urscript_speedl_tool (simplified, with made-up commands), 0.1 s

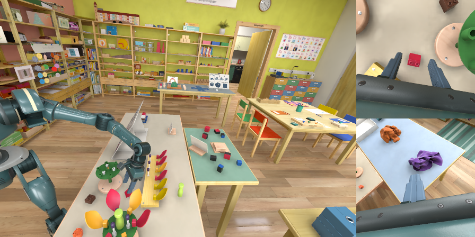R -756 287 -62, 68 64 -36, -48 1 -88, 0. L -192 630 508, -31 93 -20, -55 0 83, 56. Base. Camera 695, 4 44 90, 100 -9 0

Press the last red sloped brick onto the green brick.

right: speedl(in_tool([0.000, 0.000, 0.000, 0.00, 0.00, 0.00]), a=5)
right: rq_move(255)
left: speedl(in_tool([-0.013, 0.000, 0.035, -0.02, -0.04, 0.00]), a=5)
left: rq_move(124)
set_base([0.000, 0.000, 0.00])
